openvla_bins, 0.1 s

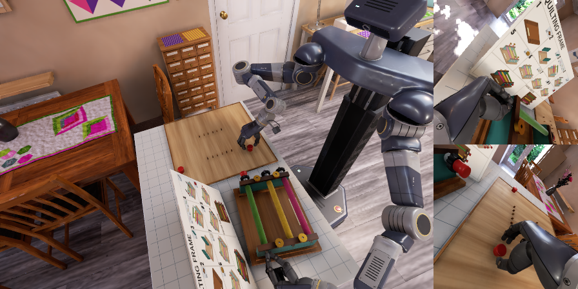R 161 4 1051, 10 64 76, -98 20 -3, 40, tips 15 19 125, 24 74 126, 6 74 126, -10 40 66, -21 39 60. L 172 357 683, -40 -58 71, 76 -64 -10, 0, tips 16 -44 123, 24 -52 126, 5 -49 125, -10 -41 60, -21 -40 55. Base. Camera 1715, -10 -64 -76

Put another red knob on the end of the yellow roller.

128 129 129 128 128 128 45 128 129 128 128 127 128 128 127 128 128 128 128 128 128 128 128 128 128 128 128 128 0 128 128 128 128 128 128 128 128 128 128 128 128 128 128 128 128 128 128
